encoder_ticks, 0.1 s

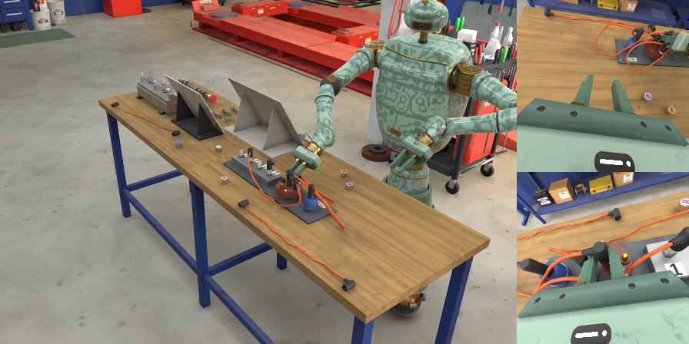R joints 81 0 -110 48 40 -51 -76, 716 -33 95, 83 0 -56, 1 -100 0, 21. L joints 92 75 -111 134 32 -58 -86, 473 273 185, 78 -16 -61, -21 -98 -1, 34. Torso joints 360. Base. Camera 1812 1245 1038, -52 -71 -48, -80 59 0
2971,2049,792,2592,2507,1468,1187,21,3099,2898,781,3577,2417,1391,1071,34,360,0,0,2048

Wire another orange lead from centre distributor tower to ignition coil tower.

2960,2033,788,2552,2525,1495,1157,0,3101,2895,782,3571,2422,1395,1067,34,359,0,0,2048
